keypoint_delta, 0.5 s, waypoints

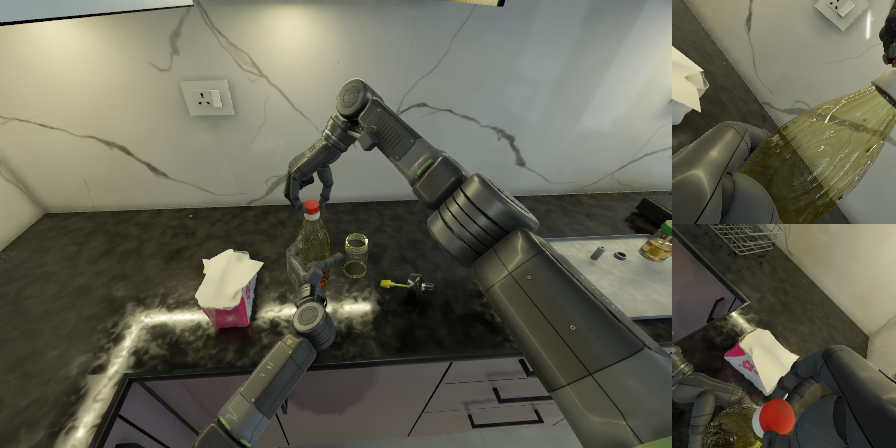R -55 358 490, -2 100 -2, -97 -2 -26, 26, tips 15 24 124, 23 65 125, 6 65 125, -10 43 56, -22 42 51. L -46 513 510, 45 14 88, 89 0 -45, 96, tips 15 12 123, 21 -106 124, 4 -106 126, -13 -107 122, -28 -104 103. Base. Head -3 40. Camera 624, 0 64 77, 100 0 0

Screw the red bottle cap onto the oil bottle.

R500502500486500497515500504t503520495i498486496m500493498r500499500l501500500 L500500500489500506511500495t500489502i500511502m500507500r500509500l500509504 B500500500 E501500
